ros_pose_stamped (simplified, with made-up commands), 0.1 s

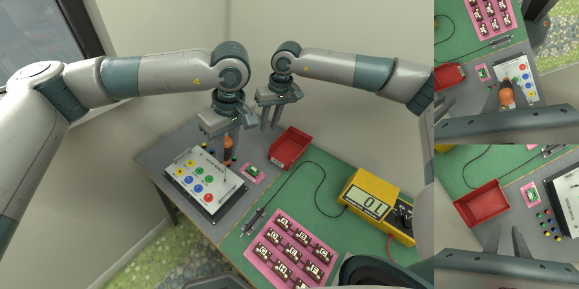R 605 -312 124, 1 0 -100, 1 100 0, 30. L 456 -111 194, 0 0 -100, -39 92 0, 29. Base. Head -12 49. Camera 133 -19 624, 64 -13 -76, -21 -98 0
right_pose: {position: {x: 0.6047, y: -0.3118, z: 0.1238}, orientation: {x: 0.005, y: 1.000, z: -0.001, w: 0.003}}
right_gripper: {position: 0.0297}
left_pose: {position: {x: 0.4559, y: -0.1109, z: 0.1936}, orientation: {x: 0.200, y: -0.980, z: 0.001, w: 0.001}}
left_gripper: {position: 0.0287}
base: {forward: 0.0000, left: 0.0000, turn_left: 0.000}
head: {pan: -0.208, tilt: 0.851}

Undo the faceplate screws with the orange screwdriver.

right_pose: {position: {x: 0.6046, y: -0.3118, z: 0.1238}, orientation: {x: 0.005, y: 1.000, z: -0.001, w: 0.003}}
left_pose: {position: {x: 0.4559, y: -0.1127, z: 0.1937}, orientation: {x: -0.125, y: -0.992, z: 0.000, w: 0.002}}
left_gripper: {position: 0.0000}
base: {forward: 0.0000, left: 0.0001, turn_left: 0.000}
head: {pan: -0.206, tilt: 0.851}
